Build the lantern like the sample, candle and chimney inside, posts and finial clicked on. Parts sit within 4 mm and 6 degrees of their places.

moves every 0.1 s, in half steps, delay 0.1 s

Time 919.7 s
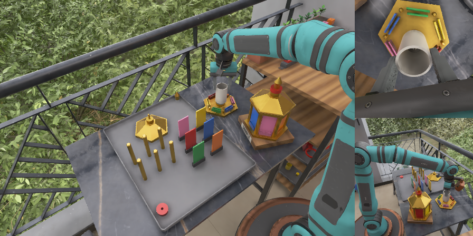C544 R540661458500600500401500511052

hold
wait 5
R500504498
R500512498
R500520498
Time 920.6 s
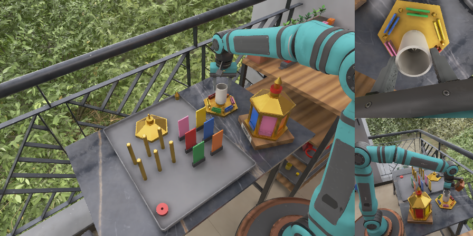C544 R540662458500600500401500511052

R500522498
R500522498
R500518498
R500512498500502502500
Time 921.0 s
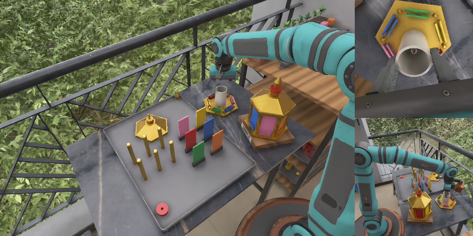C544 R540666458500600500401500511052

hold
R502500498
R502500498500500500500
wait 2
R500500498500500500518
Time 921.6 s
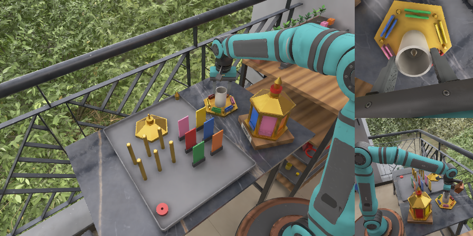C544 R540667458500600500401500512052

hold
hold
hold
R502494498
R502476498
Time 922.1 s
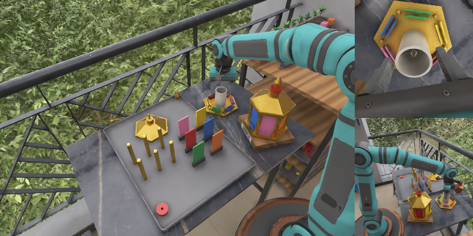C544 R539667458500600500401500512070

R502454498
R498432496
R493420491
R482420482
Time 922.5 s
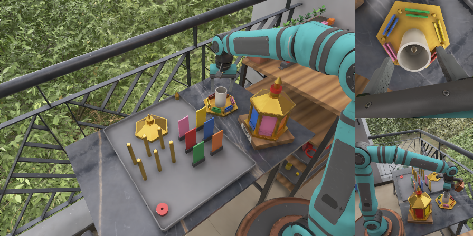C544 R539660458500600500401500512070

R473422473500500500468
R459432461
R446440450
R432454436
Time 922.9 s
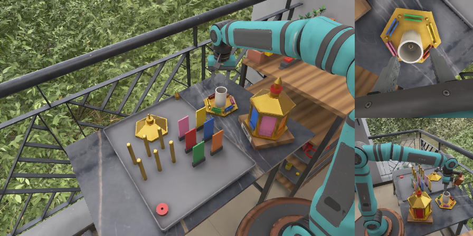C544 R535649454500600501401500512038

R423466427
R411476416
R402486407
R398496404
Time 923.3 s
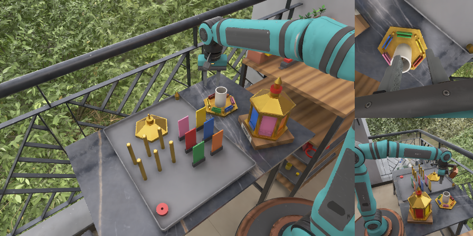C544 R522643442500600501401500512038

R396502402
R396508402
R396512402
R396514402
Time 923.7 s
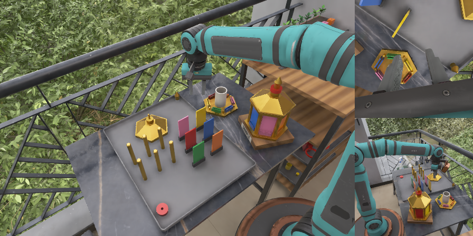C544 R508644429500600501401500512038

R396516402
R396516402
R396518402
R398520403
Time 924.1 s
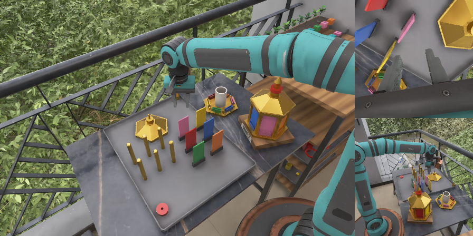C544 R489647412500600501401500512038

R402520407
R418520421
R437516441
R464510464
